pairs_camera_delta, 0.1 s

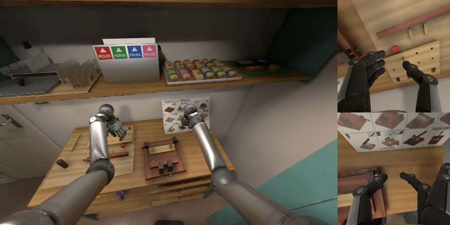R 132 110 838, 4 52 85, 99 -15 5, 27, tips 0 -23 145, 23 101 130, 0 22 147, -23 101 131. L -357 166 798, 0 76 65, -97 -16 18, 40, tips 0 30 145, 23 -28 146, 0 -28 147, -23 -28 147. Base. Head 0 41. Camera 810, 0 -75 -66

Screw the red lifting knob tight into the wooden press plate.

R: position x=+0 y=-1 z=+4 rotation rx=-0.1 ry=+0.0 rz=+0.0 grip=-1 thumb thumb_x=+0 thumb_y=+0 thumb_z=+0 index index_x=+0 index_y=+2 index_z=-2 middle middle_x=+0 middle_y=+0 middle_z=+0 ring ring_x=+0 ring_y=+2 ring_z=-2 | L: position x=+0 y=-1 z=+4 rotation rx=-0.1 ry=+0.0 rz=+0.0 grip=+1 thumb thumb_x=+0 thumb_y=-1 thumb_z=+0 index index_x=+0 index_y=+1 index_z=+0 middle middle_x=+0 middle_y=+0 middle_z=+0 ring ring_x=+0 ring_y=+0 ring_z=+0 | base forward=+0 left=+0 turn_left=+0.0
